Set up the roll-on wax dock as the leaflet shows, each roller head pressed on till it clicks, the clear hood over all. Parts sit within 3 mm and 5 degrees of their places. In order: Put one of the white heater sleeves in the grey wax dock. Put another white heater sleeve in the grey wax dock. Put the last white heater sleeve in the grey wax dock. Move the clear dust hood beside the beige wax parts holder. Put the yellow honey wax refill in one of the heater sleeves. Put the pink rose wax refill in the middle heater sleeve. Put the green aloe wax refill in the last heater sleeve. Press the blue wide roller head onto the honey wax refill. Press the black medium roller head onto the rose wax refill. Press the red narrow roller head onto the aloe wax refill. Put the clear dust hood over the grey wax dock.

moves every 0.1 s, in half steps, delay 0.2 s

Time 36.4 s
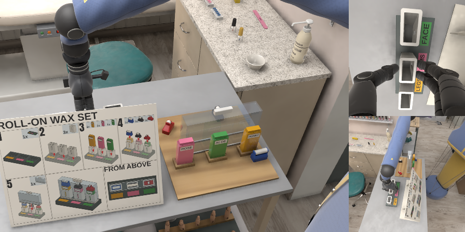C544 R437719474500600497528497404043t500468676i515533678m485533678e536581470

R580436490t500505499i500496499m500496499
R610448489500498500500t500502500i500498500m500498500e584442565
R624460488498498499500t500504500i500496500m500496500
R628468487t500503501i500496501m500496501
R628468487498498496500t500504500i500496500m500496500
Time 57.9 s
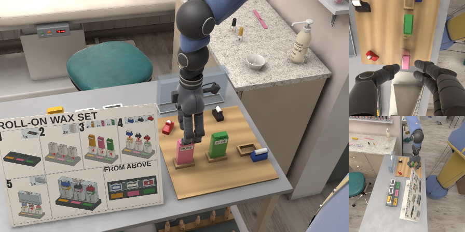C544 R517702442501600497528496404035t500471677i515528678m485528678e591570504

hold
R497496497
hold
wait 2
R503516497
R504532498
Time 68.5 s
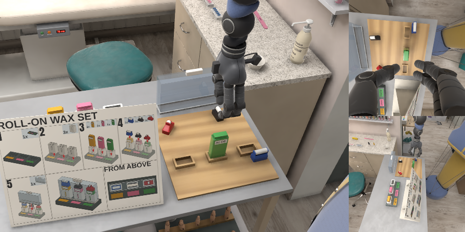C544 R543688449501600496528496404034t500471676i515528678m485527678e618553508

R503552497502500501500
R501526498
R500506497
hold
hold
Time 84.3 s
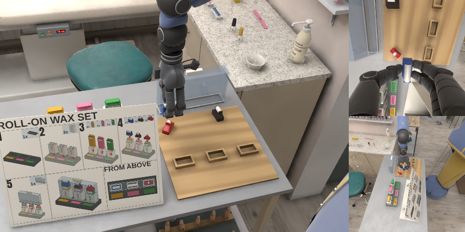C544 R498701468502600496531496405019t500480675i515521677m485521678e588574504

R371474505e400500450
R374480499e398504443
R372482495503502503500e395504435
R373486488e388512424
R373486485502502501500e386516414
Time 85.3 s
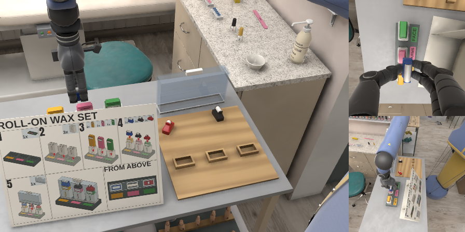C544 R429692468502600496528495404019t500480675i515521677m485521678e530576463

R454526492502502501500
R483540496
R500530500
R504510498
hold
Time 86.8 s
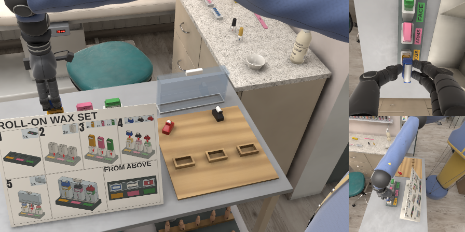C544 R415699467501600497527496404019t500480675i515521677m485521678e519585449

R505520504497496503500
R505524504
R503522500
R503520497
R503522497
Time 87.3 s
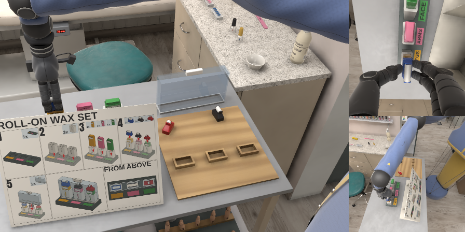C544 R415704468500600495529495404018t500480675i515521677m485521678e520588450

R503530497t500537479i500467484m500466483
R503534497t500538478i500467485m500467485
R503532497
R503522497
R503508497
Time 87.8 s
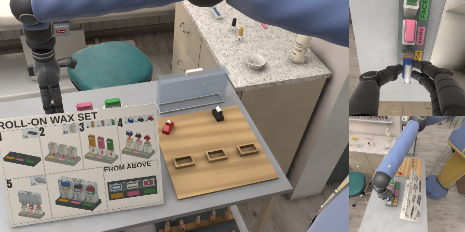C544 R415706468500600495529495404018t500481675i515522677m485521677e519590449

R503492497
R501480496
R503470497
R504472495
hold
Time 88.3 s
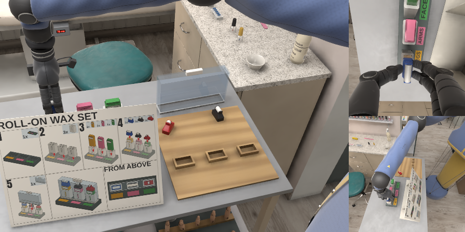C544 R415705468500600495529495404018t500481675i515522678m485522678e520588450

hold
hold
R501512498498500499500
R501522498
R501524496498502499500
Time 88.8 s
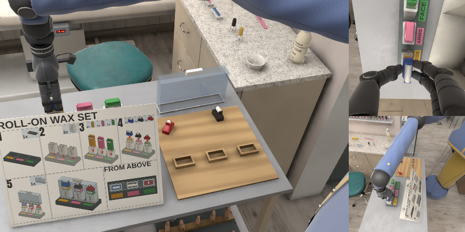C544 R415702468500600495529495404018t500481675i515522678m485522678e520588450

R503518497t500529485i500474489m500474489
R504506495t500510496i500491497m500491497
R504500495t500499500i500501500m500501500
Rt500498500i500502500m500502500
R503500497t500497500i500503500m500503500
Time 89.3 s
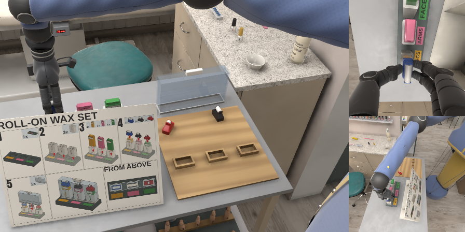C544 R415706468501600494528494404021t500480675i515523678m485523678e518591448

Rt500497500i500502500m500502500
R504494495i500502500
R504472495
R508448497t500498501i500502500m500502500
R529434504500508500500t500496501
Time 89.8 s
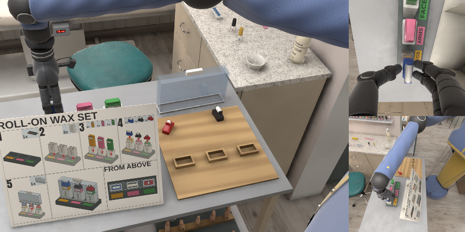C544 R415705468501600494528494404027t500476675i515526678m485526678e519589449

R553434509500516500500t500496501e552442572
R579460516500524500500e573434587
R598492519500530500500t500498501e580442585
R611512522498534499500e588470587
R618514523498536499500
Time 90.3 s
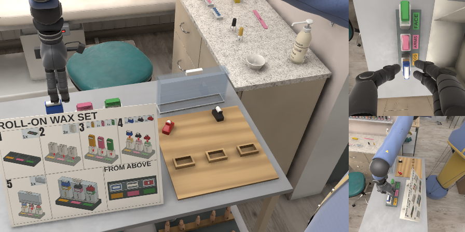C544 R428692471499600495515495401033t500472676i515528678m485528678e536572469

R623514523498538499500
R625514524498540499500
R622514524500540497500e603502568
R622514521500538497500e595498556
R620512520500538497500e603506555
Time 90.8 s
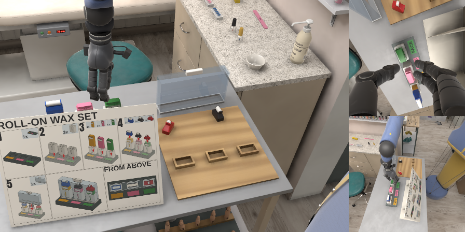C544 R460696477497600496480495402034t500471677i515528678m485528678e566571493

R622514521498538499500e604518551
R622512524498538499500e607516545
R621512526500538497500
R621512523500538497500
R622512521500538497500
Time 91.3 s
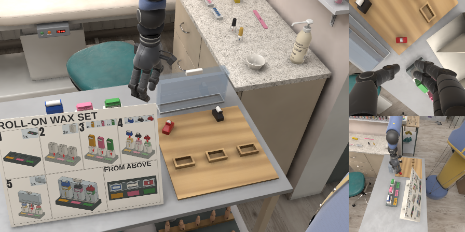C544 R494700484496600497446496416034t500471677i515528678m485528678e597572507

R619512521498538499500e612516523
R621512523498538499500e615512518
R621512523500538497500e616514513
R621512523500538497500e615518508
R606528521500534497500e602522504
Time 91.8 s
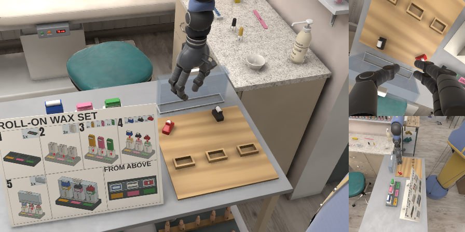C544 R527704491496600498420496441034t500471677i515528678m485528678e630576513

R585550515501526498500
R552560508501516498500
R520556501e516550500
R504536498500502500500
hold
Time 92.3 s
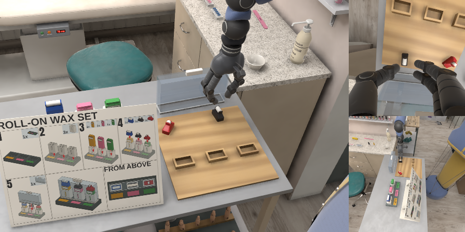C544 R549716495497600499408497462034t500471677i515528678m485528678e647585513

R500496497
hold
hold
hold
hold
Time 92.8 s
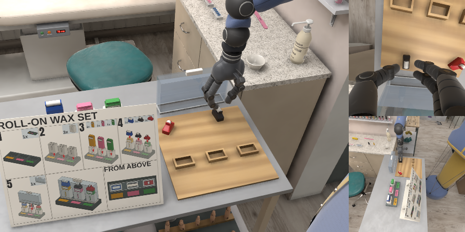C544 R550719495497600499407497463034t500471677i515528678m485528678e648587513

R496496499
hold
hold
hold
R501516498
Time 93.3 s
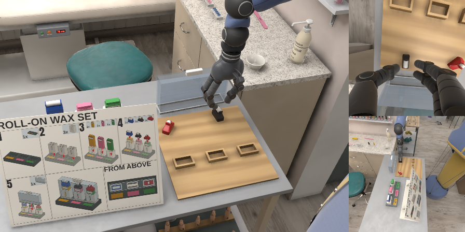C544 R549719496497600499407497463034t500471677i515528678m485528678e647587513

R502538501500502497500
R500546503
R498546499
R500540497e497522500
R502534494t500504500i500496500m500495500e497516500
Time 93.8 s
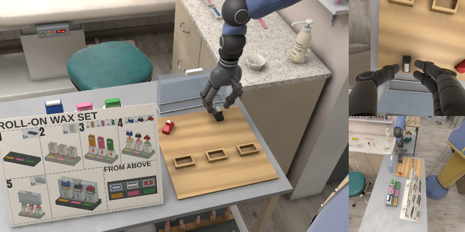C544 R549730496498600498407498463034t500471677i515528678m485528678e644592513

R500518497t500511500i500489500m500489500
R501506498t500510497i500492498m500492498
Rt500502500i500498500m500497500
Rt500510496i500492497m500492497
Rt500526489i500480493m500479492
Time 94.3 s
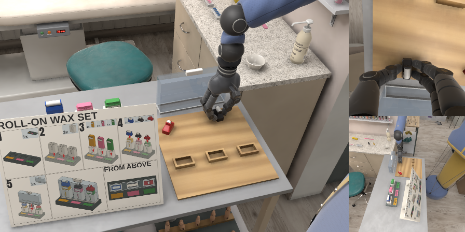C544 R549734496498600499407498463022t500477676i515522678m485522678e643594513

R498492496t500540478i500469486m500468485
R497472495t500541476i500468485m500467484
R488448492500496500500t500539477i500468485
R456436480500482500500
R420436467500468500500i500467485e428466501
R396440457500460500500e399464497
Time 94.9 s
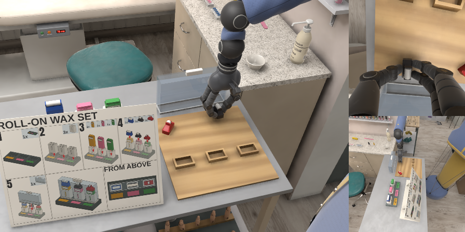C544 R547727496498600499408497461019t500480675i515521678m485521678e641590513

R391444455500458500500e393468492
R392444456500458500500e394468487
R396444458500460500500
R392442456500458500500
R391446458500458500500
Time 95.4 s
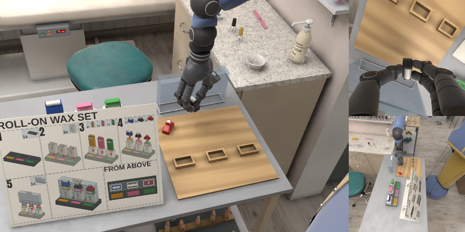C544 R519712485498600498429497430019t500480675i515521678m485521678e613580511

R390450462500458500500e397470469
R384454466502456501500e391468461
R382460471502456501500e392474456
R381466478500456500500e390478449
R378470484500454500500
